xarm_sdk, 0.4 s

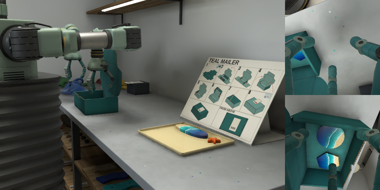R 441 -9 115, 0 0 -100, -78 63 0, 91, tips 0 -54 147, 47 27 146, -45 26 146. L 484 299 149, 0 0 -100, 6 100 0, 71, tips 0 44 147, 38 -22 147, -37 -22 147. Base. Camera -320 -1166 330, 66 73 -18, 74 -67 0
right.set_servo_cartesian([441.1, -9.1, 114.7, -179.8, 0.2, -128.7])
right.set_gripper_position(544)
right.move_thumb(0.0, -53.9, 146.7)
right.move_index(47.1, 27.4, 146.5)
right.move_middle(-45.1, 26.1, 146.2)
left.set_servo_cartesian([483.9, 299.3, 148.9, -179.7, 0.3, 176.3])
left.set_gripper_position(425)
left.move_thumb(0.0, 43.7, 147.1)
left.move_index(37.7, -21.6, 146.6)
left.move_middle(-37.5, -21.8, 146.8)
base.move(0.0, 0.0, 0.0)

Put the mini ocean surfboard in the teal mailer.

right.set_servo_cartesian([408.4, -120.7, 127.9, -179.8, -0.1, -135.9])
right.set_gripper_position(560)
right.move_thumb(0.0, -54.4, 146.7)
right.move_index(47.4, 27.8, 146.5)
right.move_middle(-47.6, 27.9, 146.2)
left.set_servo_cartesian([484.1, 298.2, 149.0, -179.9, 0.3, 176.3])
left.set_gripper_position(428)
left.move_thumb(0.0, 43.8, 147.1)
left.move_index(38.5, -22.1, 146.6)
left.move_middle(-37.7, -22.1, 146.7)
base.move(-0.1, 0.1, 0.0)
